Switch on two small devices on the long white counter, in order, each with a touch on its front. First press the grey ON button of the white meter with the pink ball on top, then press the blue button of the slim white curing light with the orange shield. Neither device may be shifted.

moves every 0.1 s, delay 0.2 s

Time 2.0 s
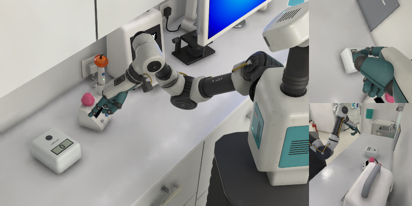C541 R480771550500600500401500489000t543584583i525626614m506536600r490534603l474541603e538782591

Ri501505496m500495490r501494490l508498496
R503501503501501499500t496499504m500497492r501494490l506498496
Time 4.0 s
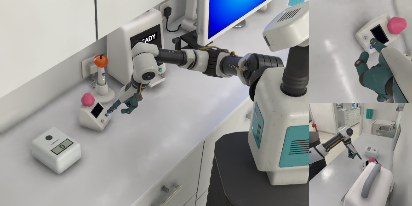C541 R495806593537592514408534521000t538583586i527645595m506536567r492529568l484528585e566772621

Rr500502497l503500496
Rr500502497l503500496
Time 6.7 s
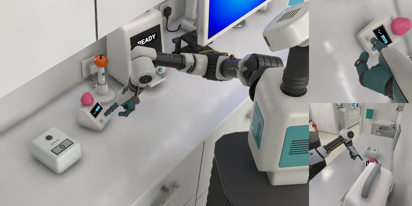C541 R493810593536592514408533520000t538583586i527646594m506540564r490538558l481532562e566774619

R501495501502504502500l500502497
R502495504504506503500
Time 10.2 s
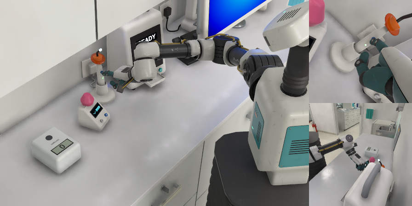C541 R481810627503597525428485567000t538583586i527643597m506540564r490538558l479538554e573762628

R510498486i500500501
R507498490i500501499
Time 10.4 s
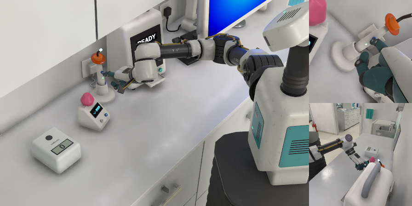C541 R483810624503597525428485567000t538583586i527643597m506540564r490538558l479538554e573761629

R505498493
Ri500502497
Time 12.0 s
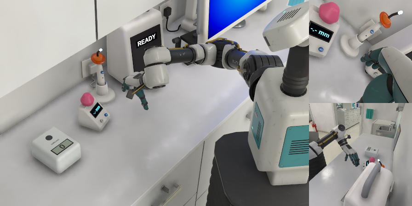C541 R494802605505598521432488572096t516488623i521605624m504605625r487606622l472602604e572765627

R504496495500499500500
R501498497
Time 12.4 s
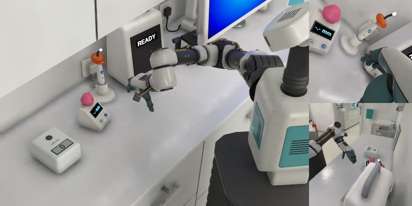C541 R498799601503597523431485571096t516488623i521605624m504606625r487607622l472604602e572765627

hold
hold
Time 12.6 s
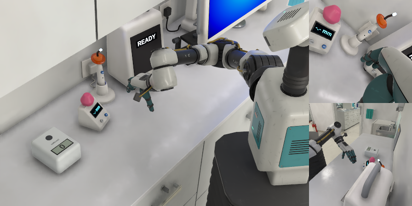C541 R498799601503597523431486571096t516488623i521605624m504606625r487607622l472604602e572765627

hold
hold
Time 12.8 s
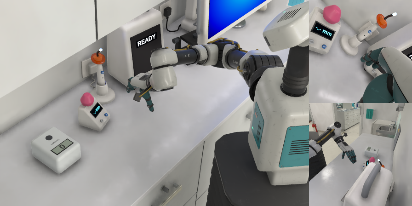C541 R498799601503597523431486571096t515488623i521605624m504606625r487607622l472604602e572765627

hold
hold
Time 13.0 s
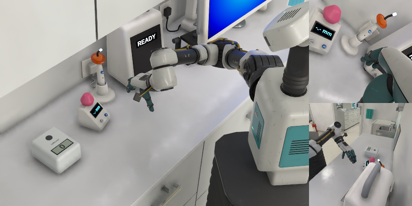C541 R498799601503597523431486571096t515488623i521605624m504606625r487607622l472604602e572765627

hold
hold
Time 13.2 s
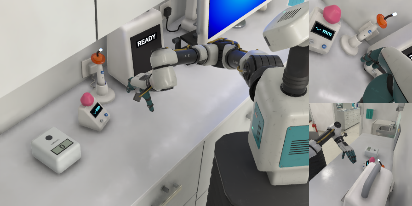C541 R498799601503597523431486571096t515488623i521605624m504606625r487607622l472604602e572765627

hold
hold
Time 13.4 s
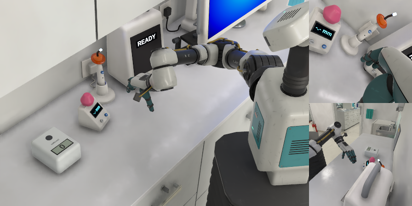C541 R498799601503597523431486571096t515488623i521605624m504606625r487607622l472604602e572765627

done
